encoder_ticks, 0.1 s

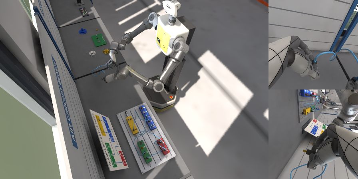R joints 38 27 -35 112 42 -52 -59, 708 -21 237, 83 17 -53, -17 98 4, 2, tips 18 38 122, 19 62 123, 7 49 67, -11 47 60. L joints 40 27 -27 99 36 -63 71, 758 78 232, 12 -70 -70, -99 -17 0, 2, tips 18 -38 122, 20 -63 122, 7 -49 67, -11 -46 60. Torso joints 794. Base. Camera 891 1007 1406, -23 -49 -84, -91 42 0
2475,2359,1654,3317,2527,1454,1371,2,18,38,122,19,62,123,7,49,67,-11,47,60,2504,2351,1743,3175,2453,1335,2858,2,18,-38,122,20,-63,122,7,-49,67,-11,-46,60,794,0,0,2048

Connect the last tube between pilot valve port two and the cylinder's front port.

2479,2354,1651,3311,2524,1453,1372,0,17,50,117,21,51,118,7,49,67,-11,47,60,2502,2354,1746,3171,2459,1341,2853,0,19,-50,117,22,-53,117,7,-49,67,-11,-46,60,794,8,13,2080
